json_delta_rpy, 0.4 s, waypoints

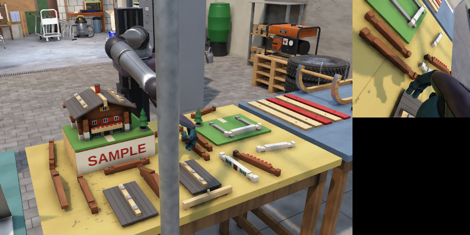R 733 -57 70, 22 -17 -96, 3 99 -16, 43, tips 15 18 125, 24 76 125, 7 76 125, -10 40 66, -21 39 59. Base. Camera 1680 -484 616, -85 36 -38, 40 92 0

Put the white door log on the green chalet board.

{"arm": {"position": {"x": -1.0, "y": -1.3, "z": 1.0}, "rotation": {"roll": -0.1, "pitch": -0.1, "yaw": 0.0}, "thumb": {"thumb_x": -0.2, "thumb_y": 0.1, "thumb_z": 0.0}, "index": {"index_x": 0.0, "index_y": 0.1, "index_z": 0.0}, "middle": {"middle_x": 0.0, "middle_y": 0.1, "middle_z": 0.0}, "ring": {"ring_x": 0.2, "ring_y": 0.1, "ring_z": -0.1}, "little": {"little_x": 0.2, "little_y": -0.2, "little_z": -0.4}}, "base": {"forward": 7.8, "left": 5.7, "turn_left": 0.4}}
